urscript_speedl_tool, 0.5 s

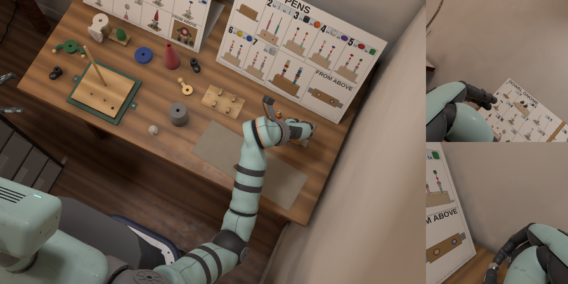R 230 1234 432, 18 82 54, 96 -3 -28, 3, tips 16 27 90, 15 48 91, 6 37 54. L -520 1158 489, 94 1 34, 34 9 -94, 81, tips 13 10 103, 18 -89 104, 3 -89 105. Base. Camera 1368, -1 96 29, 100 1 0

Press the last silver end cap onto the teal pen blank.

speedl(in_tool([0.000, -0.001, -0.002, -0.03, -0.03, 0.00]), a=5) # right
rq_move(255) # right
set_thumb([0.000, 0.000, 0.000]) # right
set_index([0.000, 0.000, 0.000]) # right
set_middle([0.000, 0.000, 0.000]) # right
speedl(in_tool([0.000, 0.000, -0.001, 0.00, 0.00, 0.00]), a=5) # left
rq_move(0) # left
set_thumb([0.000, 0.000, 0.000]) # left
set_index([0.000, 0.000, 0.000]) # left
set_middle([0.000, 0.000, 0.000]) # left
set_base([0.000, 0.000, 0.000])
